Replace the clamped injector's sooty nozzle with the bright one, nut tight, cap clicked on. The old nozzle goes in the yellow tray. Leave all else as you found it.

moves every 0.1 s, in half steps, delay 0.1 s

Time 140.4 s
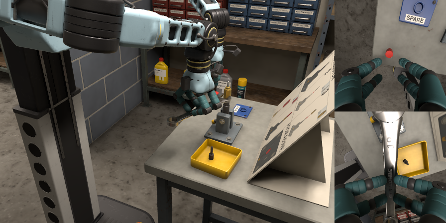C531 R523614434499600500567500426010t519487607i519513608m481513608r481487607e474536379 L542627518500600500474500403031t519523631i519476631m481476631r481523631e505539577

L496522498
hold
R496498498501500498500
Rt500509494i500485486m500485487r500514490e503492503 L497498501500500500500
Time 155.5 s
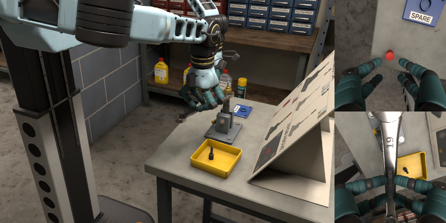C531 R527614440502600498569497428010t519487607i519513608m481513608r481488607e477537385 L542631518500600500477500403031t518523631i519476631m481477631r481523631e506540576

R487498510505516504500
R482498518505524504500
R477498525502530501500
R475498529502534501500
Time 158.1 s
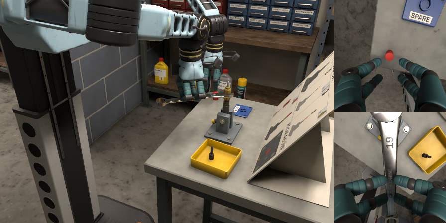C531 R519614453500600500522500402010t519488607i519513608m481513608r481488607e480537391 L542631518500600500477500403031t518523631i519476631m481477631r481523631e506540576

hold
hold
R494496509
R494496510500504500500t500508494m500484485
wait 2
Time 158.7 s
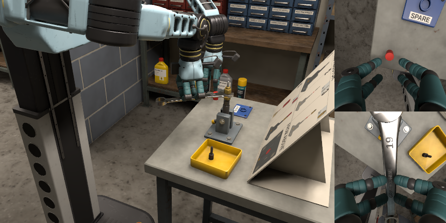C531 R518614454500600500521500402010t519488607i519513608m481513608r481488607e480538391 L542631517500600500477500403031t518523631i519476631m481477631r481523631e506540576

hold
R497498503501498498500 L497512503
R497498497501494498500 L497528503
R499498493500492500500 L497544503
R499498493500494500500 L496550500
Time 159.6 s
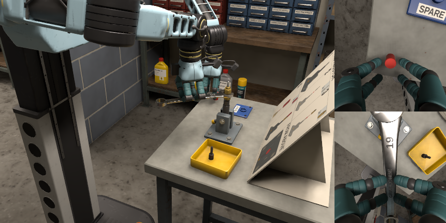C531 R518614452500600500525500403010t519487608i519513607m481513608r481488608e479538389 L542640518500600500477500403031t518523631i519476631m481477631r481523631e508544573

R441498470500484500500
R441500474500468500500
R450504486500446500500
R458504496500428500500
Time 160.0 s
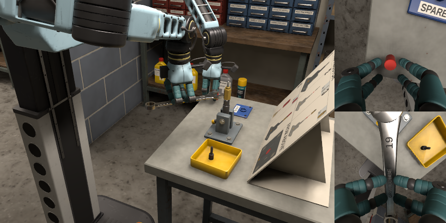C531 R510614448501600501532500405010t519487608i519513607m481512607r481487608e476535383 L542641518500600500477500403031t518523631i519476631m481477631r481523631e509544573

R465506501499414502500
R466506504499410502500t500510492i500487489m500486488r500515488e500494500
R466506504500408500500e500492500
R466504504500410500500e500492500 L496498498
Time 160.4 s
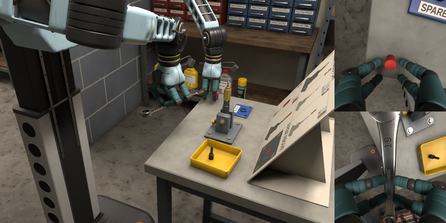C531 R504615448500600500571500429009t519486609i519512605m481512606r481487609e475535381 L542641518500600500477500403031t518523631i519476631m481477631r481523631e509544573

R466504504500408500500e500496500
R468504504500408500500t500511491i500488491m500487490r500515486e503492503
R478506506500408500500
R489508506500408500500
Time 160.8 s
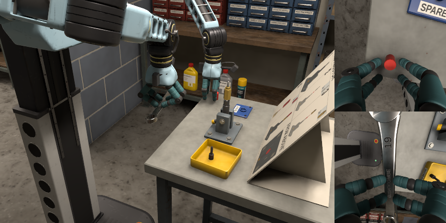C531 R498616448500600500597500476009t519486609i519512605m481512606r481487609e475534381 L542641518500600500477500403031t518523631i519476631m481477631r481523631e509544572

R501510509500408500500
R511512509502408501500
R518514509502410501500e510502519
R524512510500410500500
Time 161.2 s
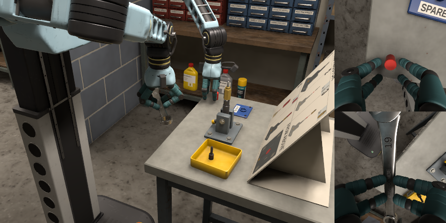C531 R498618450500600500595500530009t519486609i519512606m481512606r481487609e476534382 L542641518500600500477500403031t518523631i519476631m481477631r481523631e509544573

R524512510500410500500
R524514510500408500500
R524514510500408500500t500511490i500488492m500487491r500516485
R524514510501408498500
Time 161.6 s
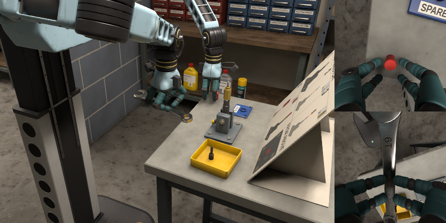C531 R502621452499600500567501575009t519486609i519512606m481512606r481487609e478535386 L542641518500600500477500403031t518523631i519476631m481477631r481523631e509544573

R524512510501410498500e510504523
R525512508501410498500e508506523
R527512509500408500500i500486489m500485488r500514487e509506525 Le501502498
R526512511500408500500t500509493i500485487m500485486e507512525
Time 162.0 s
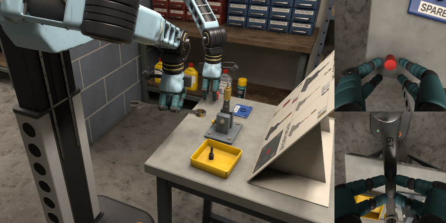C531 R507623453499600500519500598010t519488607i519513608m481513608r481488607e479536390 L542641518500600500477500403031t518523631i519476631m481477631r481523631e509544573

R524514510500408500500e507512525
R524512510500410500500e506512522
R524512510501408498500e507512525
R524514510501408498500e507514525
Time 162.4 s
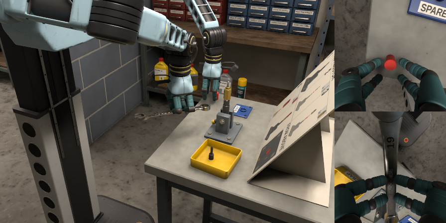C531 R512626455499600499465500594009t519488606i519514608m481513609r481488607e480538394 L542641518500600500477500403031t518523631i519476631m481477631r481523631e509544573

R524512510501408498500e505514524
R524518510500412500500e506516528
R520532508500424500500t500508494m500484485r500513489
R515554506500440500500
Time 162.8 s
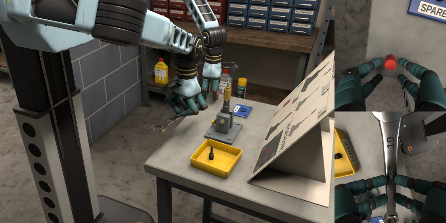C531 R516629457500600500422500563009t519488606i519514608m481513609r481488607e481540398 L542641518500600500477500403031t518523631i519476631m481477631r481523631e509544573

R507568503501464498500
R502574501
R498564499
R496550498
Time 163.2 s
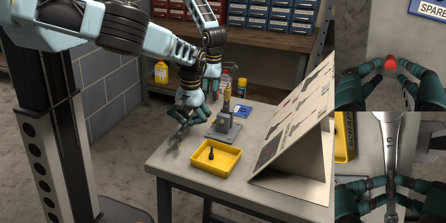C531 R519639458499600500408500539009t519488606i519514608m481513609r481488607e481547402 L542641518500600500477500403031t518523631i519476631m481477631r481523631e509544573

R496534498
R496522498500500500500t500508495i500484485m500484484r500513490
hold
hold
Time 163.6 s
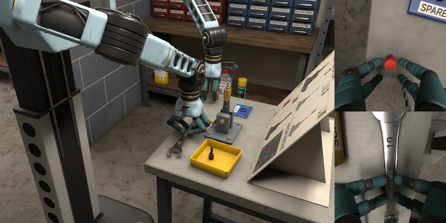C531 R519647458500600500408500539009t519488607i519513608m481513608r481488607e480552405 L542641518500600500477500403031t518523631i519476631m481477631r481523631e509544573

hold
hold
R498500499t500505497i500492494m500492494r500508495 Lt500496500i500505500m500505500r500496500
Rt500500499i500500501m500501500r500500499
Rt500498500i500502500m500502500r500498500 Lt500496500i500505500r500496500
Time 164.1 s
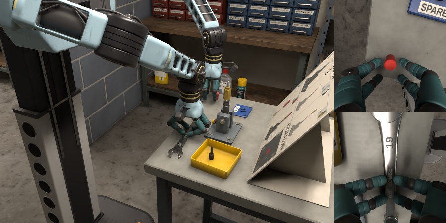C531 R519647458500600500408500539010t519487608i519513608m481513607r481488608e480553405 L542641518500600500477500403030t518523631i519477631m481477631r481523631e509544573

Rt500495500i500505500m500504500r500495500 Lt500496500i500505500m500505500r500496500
Rt500491501i500509500m500508501r500491501 Lt500496500i500505500m500505500r500496500
R496496498i500509501m500508501 Lt500496500i500505500r500496500
R496480498t500495501i500506501m500506501r500494501 Lt500501500i500501500m500505500r500496500
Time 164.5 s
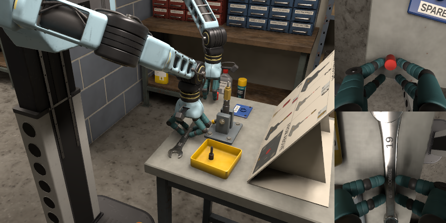C531 R519647458500600500408500539018t519482608i519517608m481516608r481484608e480553405 L542641518500600500477500403018t518518631i519483631m481483631r481518631e509544573

R496458498e506468490 Lm500505500r500496500
R493424495 Lr500496500
R487396488 L498496499m500503500r500496500
R471382471 L498486499i500501499m500501500r500498500
